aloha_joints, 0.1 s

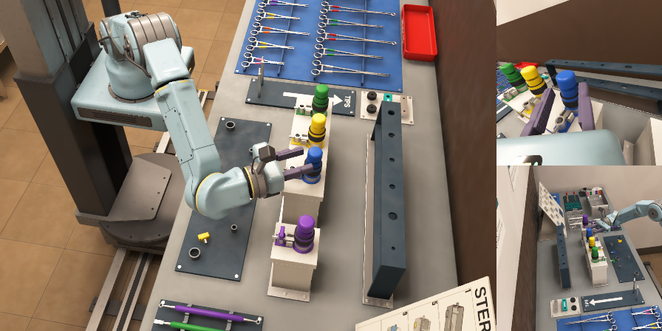R joints 53 53 -1 72 64 104 18, 603 -419 181, 88 48 4, 48 -88 6, 38. Torso joints 492. Base. Camera 608 -1026 917, -12 62 -77, 98 19 0
[0.930, 0.928, -0.017, 1.259, 1.120, 1.809, 0.321, 0.53, 0.492, 0.000, 0.000, 0.000]

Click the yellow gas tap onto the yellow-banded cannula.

[0.953, 0.893, -0.068, 1.250, 0.989, 1.756, 0.208, 0.53, 0.492, 0.000, 0.000, 0.000]
